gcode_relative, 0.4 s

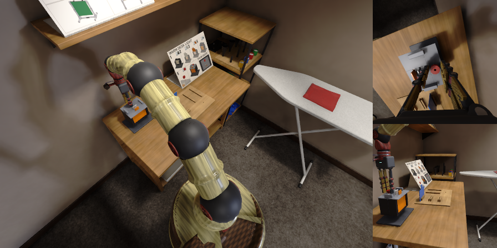R 804 -39 169, 0 0 -100, 99 -16 0, 35. Camera 37 145 945, 43 -37 -82, -65 -76 1

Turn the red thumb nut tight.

G91 G1 X-0.6 Y0.6 Z0.1 A-0.1 B0.1 C45.6 S34.8
